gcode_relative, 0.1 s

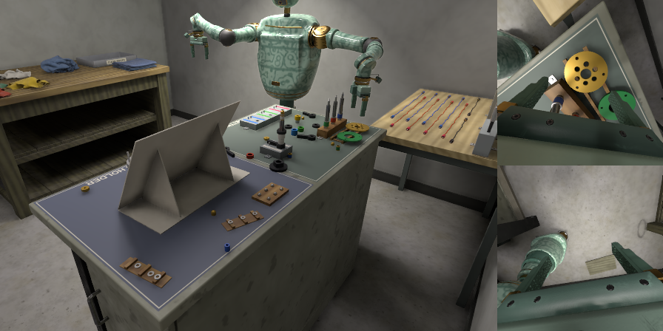R 320 -477 224, 0 0 -100, 0 -100 0, 110. L 392 615 100, -1 -1 -100, 75 66 -1, 110. Base. Camera 1874 1103 578, -70 -54 -46, -61 80 0

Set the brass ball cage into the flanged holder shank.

T2 G91 G1 X0.2 Y5.2 Z-16.9 A0.0 B0.0 C-1.3 S110.0
